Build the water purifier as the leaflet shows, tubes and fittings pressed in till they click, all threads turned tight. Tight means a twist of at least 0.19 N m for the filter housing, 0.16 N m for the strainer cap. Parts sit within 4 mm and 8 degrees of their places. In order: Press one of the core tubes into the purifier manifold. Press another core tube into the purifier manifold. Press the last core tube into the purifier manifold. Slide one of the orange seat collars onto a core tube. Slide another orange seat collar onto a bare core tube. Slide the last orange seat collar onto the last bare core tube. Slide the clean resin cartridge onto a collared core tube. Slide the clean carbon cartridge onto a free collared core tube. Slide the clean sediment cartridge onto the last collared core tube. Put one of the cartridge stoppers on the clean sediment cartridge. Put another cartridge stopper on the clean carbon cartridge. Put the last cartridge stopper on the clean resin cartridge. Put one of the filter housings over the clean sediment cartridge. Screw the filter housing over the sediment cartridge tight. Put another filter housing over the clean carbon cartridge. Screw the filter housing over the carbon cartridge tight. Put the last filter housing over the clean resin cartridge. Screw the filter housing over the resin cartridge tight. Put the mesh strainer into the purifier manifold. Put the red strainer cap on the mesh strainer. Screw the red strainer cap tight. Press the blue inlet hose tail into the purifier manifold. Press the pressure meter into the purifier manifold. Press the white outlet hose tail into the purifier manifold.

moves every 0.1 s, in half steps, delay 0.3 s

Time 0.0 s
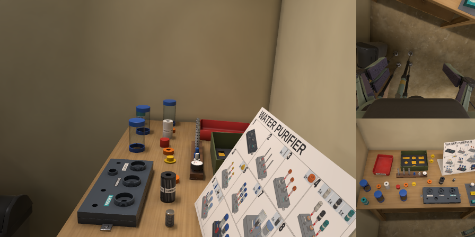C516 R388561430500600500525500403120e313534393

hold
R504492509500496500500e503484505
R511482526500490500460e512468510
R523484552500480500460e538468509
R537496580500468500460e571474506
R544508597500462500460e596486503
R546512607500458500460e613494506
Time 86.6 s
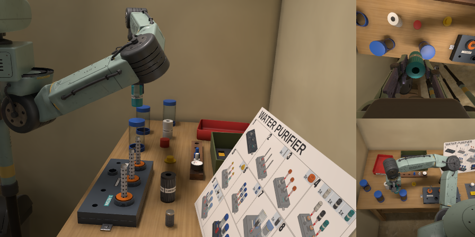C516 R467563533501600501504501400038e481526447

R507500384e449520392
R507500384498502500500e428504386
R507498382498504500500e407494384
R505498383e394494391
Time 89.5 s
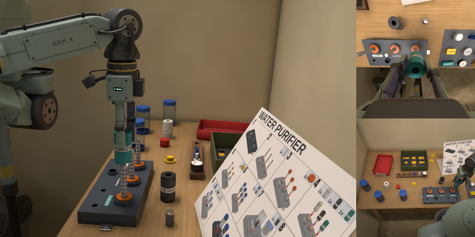C516 R472567427500600500494500400038e396531385

R500562500e492526491
R500566500e494524493
R500558500e494524493
R500542500
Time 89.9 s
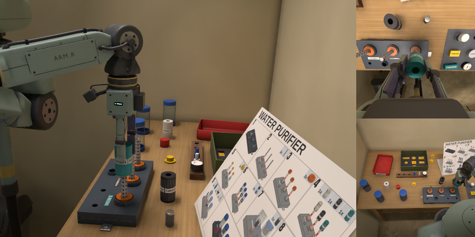C516 R472576427500600500494500400038e396535384

R500530500
R500520500
R500516500
R500510500
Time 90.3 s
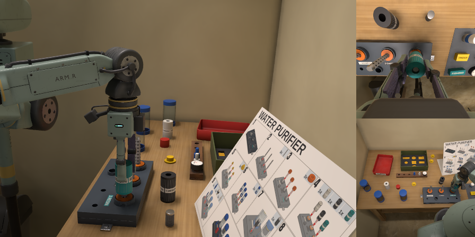C516 R473587427500600500494500400038e395540383

hold
hold
hold
R500500500500502500517
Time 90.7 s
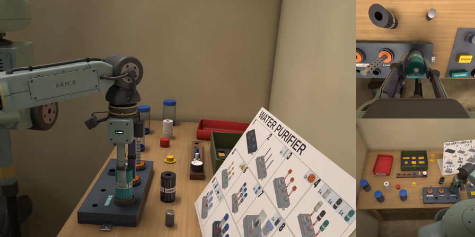C516 R473590427500600500494500400038e395542382

hold
R500500500500500500500
hold
hold
hold
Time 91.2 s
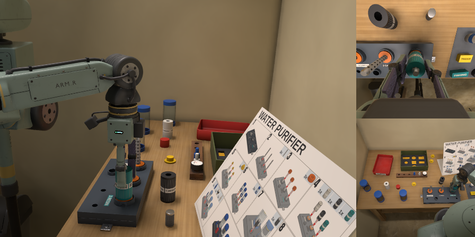C516 R473590427500600500494500400051e395542382

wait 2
R500478500
R502454502
R512428510500504500500e519456512
R531422520500510500503e538442517
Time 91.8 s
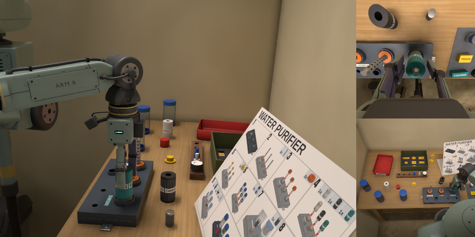C516 R473589427500600500494500400055e395541382

R557450537500516500500e567444519
R578490553500522502500e592454520
R585526558500524502500e602476518
R581540555500524500500e604514509
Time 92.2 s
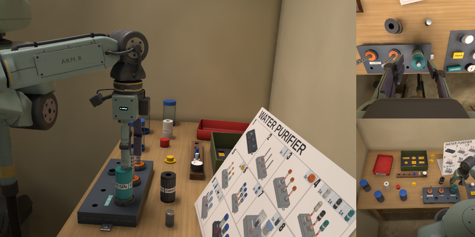C516 R479575431501600500488500401058e403532385

R564548544500520498500e587530505
R546550534500514498500
R526540519500508498500
R514532509
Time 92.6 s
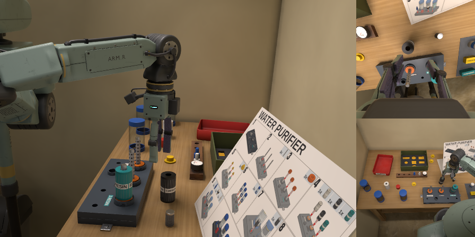C516 R495582442499600500472500404058e423531388

R505520503
R500514502
hold
hold
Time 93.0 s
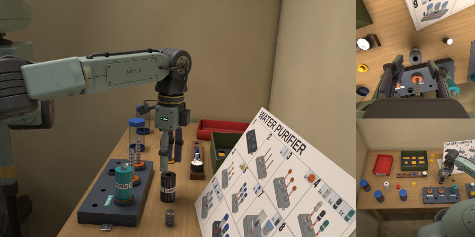C516 R498588444500600500468499405058e428533388

hold
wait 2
R502520498
R502538498
R500550500e501518494
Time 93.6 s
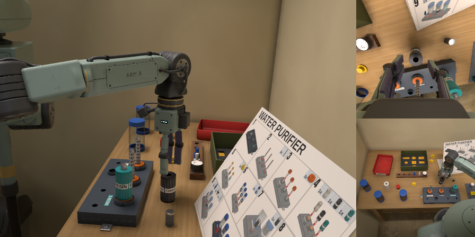C516 R498589445500600500469500405058e428534388

R500548500e501516494
R500538500e501512496
R500526500
hold
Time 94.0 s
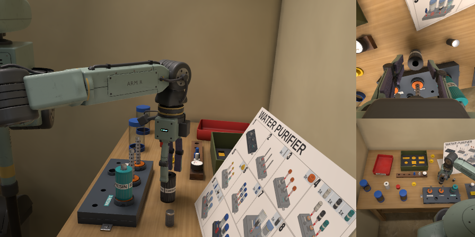C516 R499596444500600500469500405058e429537387

hold
hold
R500500500502500500460
R500500500502500500460
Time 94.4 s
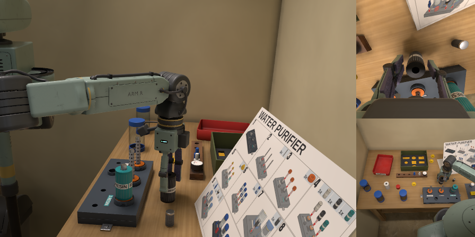C516 R499602444500600500469500405058e429539387

R500500500500500500460
R500500500498500500460
R500500500500500500460
R500500500500500500462
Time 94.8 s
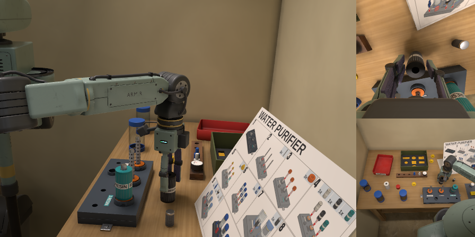C516 R499602444500600501469501405048e429539386

hold
hold
hold
hold
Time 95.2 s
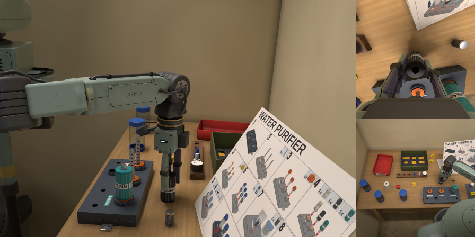C516 R499601444500600500469500405038e429539387

R500480500
R500458500
R500428498
R498408500e492458512
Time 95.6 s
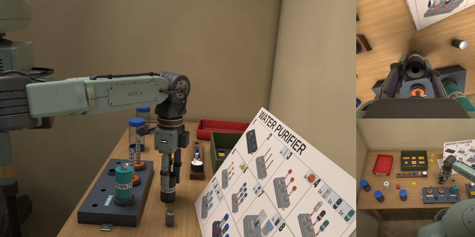C516 R499601444500600500469500405037e429539387

R492396502e489452515
R487396505e489458515
R471402508e495486505
R453410512e488492500
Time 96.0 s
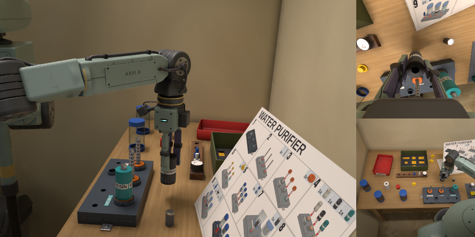C516 R498585444500600500468500405037e428534388

R432438516e469490496
R418466519e454488493
R420490520
R434502515
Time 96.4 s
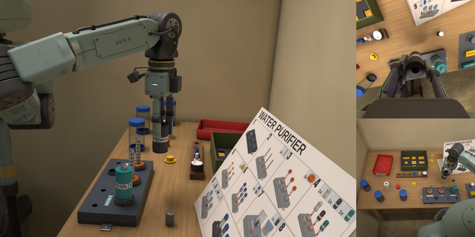C516 R491566446501600500469500405037e425529389

R457512511
R473514508
R489512504
R494510501
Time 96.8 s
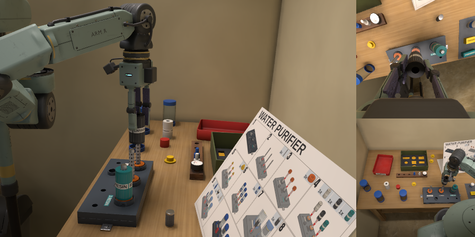C516 R476564450501600500469500405037e416528388

hold
hold
hold
hold
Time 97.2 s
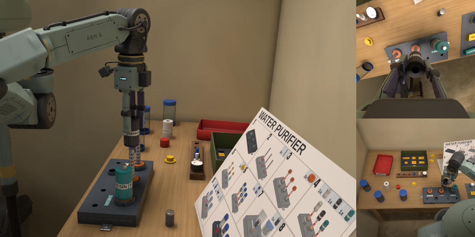C516 R474566451500600500469500405037e414529387

hold
R500512500
R500522500
R502530498
R502534498e495510495
R500548500
R500564500
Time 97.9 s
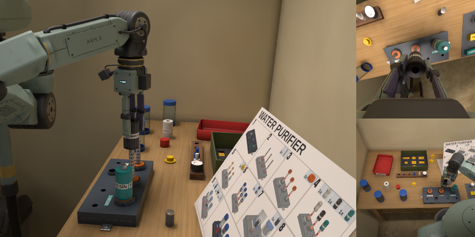C516 R474569451500600500469500405037e414531386

R500566502
R500560500
R498542502
R498528500e495508497
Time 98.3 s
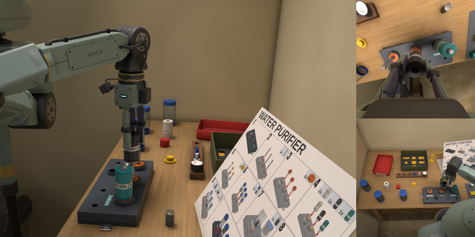C516 R474578450500600500468500405037e414534385

R500518500
R500516500
R500510500
hold
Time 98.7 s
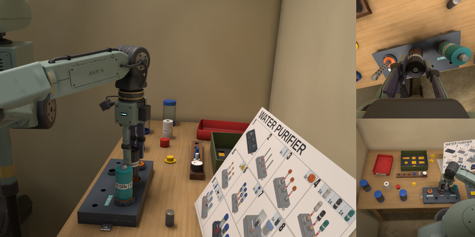C516 R474588450500600500469500405037e414538383

hold
R500500500500500500517
hold
hold
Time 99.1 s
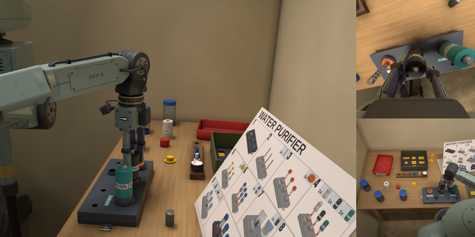C516 R474590450500600500469500405037e414539383

hold
hold
hold
hold
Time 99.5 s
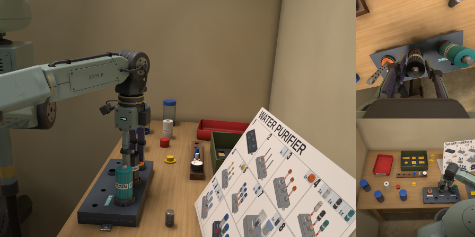C516 R474590450500600500469500405054e414539383

hold
R500478500
R500454502
R503428514
R506416531500500500503e523448522
R512432561e548438533
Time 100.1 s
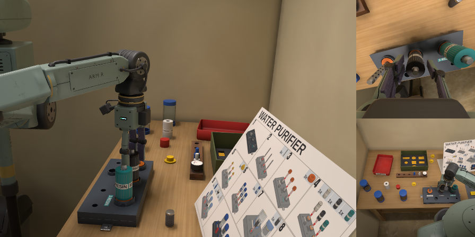C516 R474587450500600500469500405054e414537384

R516458591e586456540
R520488608e611478543
R520504610e620496549
R520512610e615498556
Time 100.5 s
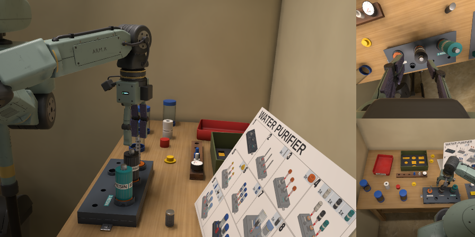C516 R475574457500600500469500405057e419529388

R519514613e617506566
R521512612e611508573
R521512612e609516582
R520512610e598516588
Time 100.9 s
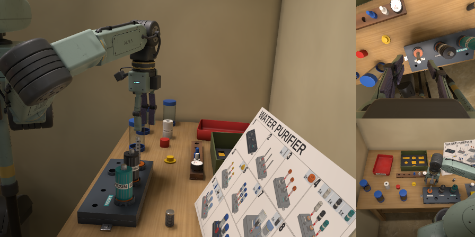C516 R479573479500600500469500405057e443526398

R520514610e582506592
R520512610e568498594
R520512610e569518598
R521512614e564522605
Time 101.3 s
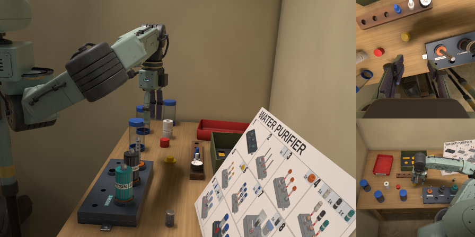C516 R483575502500600499469499405057e465528415

R523514612502502500500
R522512610
R521514612
R522518608e521504602
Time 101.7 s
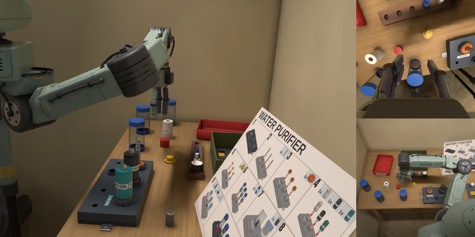C516 R488578527499600499468499405057e481530441

R521522602e514506597
R517526584e510512580
R513532563e508516558
R509532535
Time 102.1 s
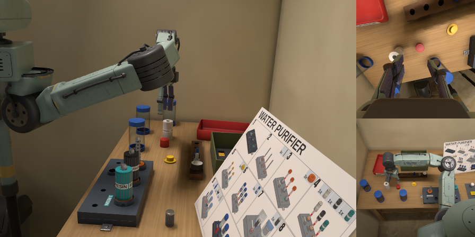C516 R492581550499600499468499405057e486531463

R508528517
R504520507
R502512502
hold
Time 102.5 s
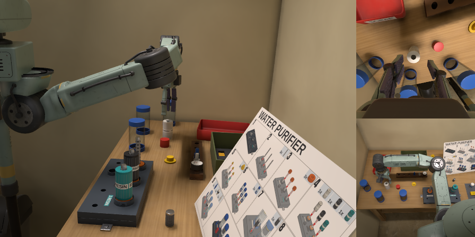C516 R494587561500600500468500405057e488534472

hold
R500500500
hold
hold
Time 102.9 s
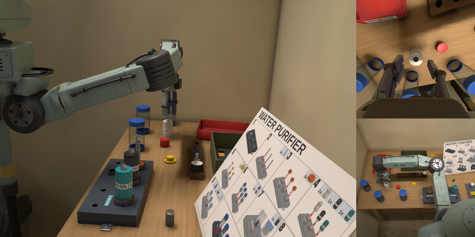C516 R495589562500600500468500405057e488535472

R502520498
R502538498
R502550500
R500548500
R500540500e504512499
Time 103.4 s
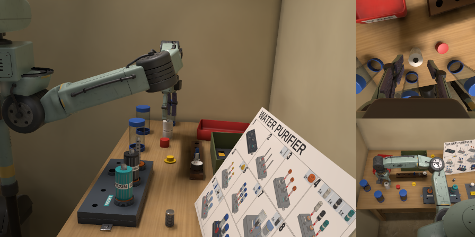C516 R495592562500600500468500405057e488536472

R500526500
R500512500
hold
hold
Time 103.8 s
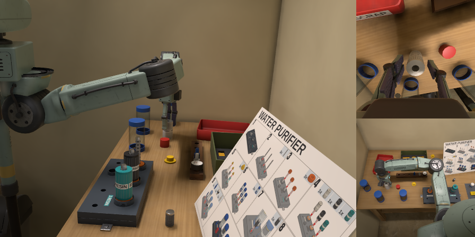C516 R495601562500600500468500405057e490540471

R500500500500500500460
R500500500500500500460
R500500500500500500460
R500500500500500500460
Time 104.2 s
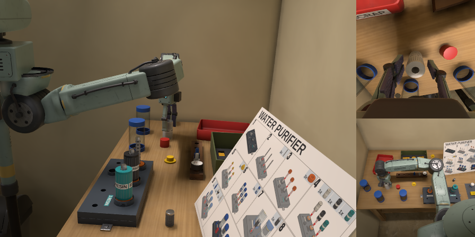C516 R495602562500600500468500405057e490541471

R500500500500500500460
R500500500500500500490
R500500500500500500490
R500500500500500500490
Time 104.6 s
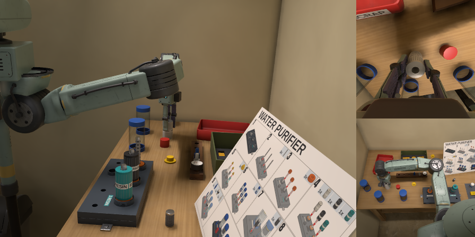C516 R495602562500600500468500405038e490541471

hold
hold
hold
hold
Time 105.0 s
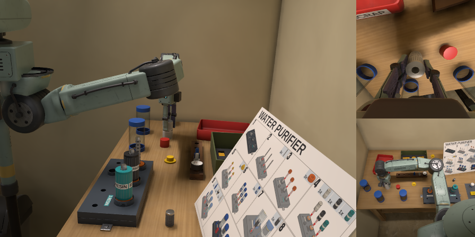C516 R495602562500600500468500405037e490541471

R500476498
R498452492
R493430467500502500500
R487430437500506500500e486462440
R482440410500508500500e481462414
R477456397498508500500e476470403
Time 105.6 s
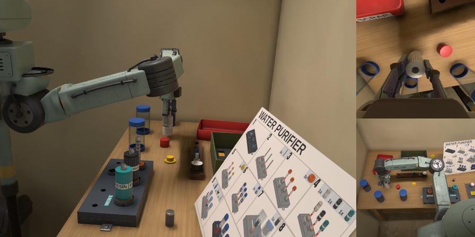C516 R494593559500600500467500405037e489537469

R476464391498508502500e471476396
R475466389498510502500e466484395
R475464387498510502500e460490396
R475464387498510502500e455494397
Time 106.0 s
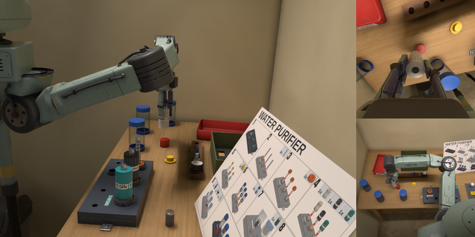C516 R491584542501600501463501407037e485532454

R475464387498510502500e447496399
R475466385498510500500e441502400
R475466387498510500500e436506407
R475466389496510503500e433508412
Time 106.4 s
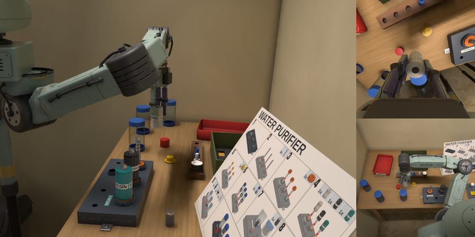C516 R485575517501600501456501410037e474529427

R475466389496510503500e428510417
R476468391498510502500
R478474402498508502500e425512432
R482484420498506502500e420492447
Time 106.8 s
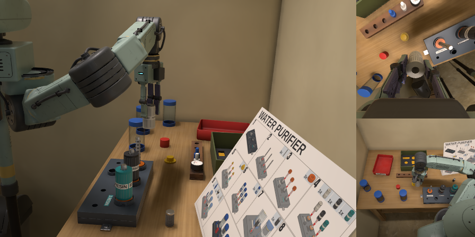C516 R480568494501600501450501414037e460531408

R488494443498504500500e433488463
R492502461498504500500
R496506480
R498508490
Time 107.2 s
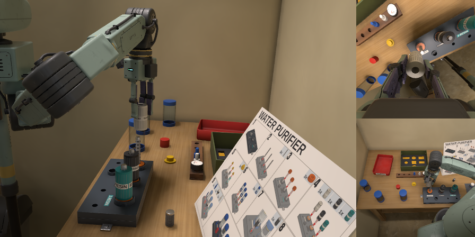C516 R476565477500600500445501416037e445531396

R500506498
hold
hold
hold
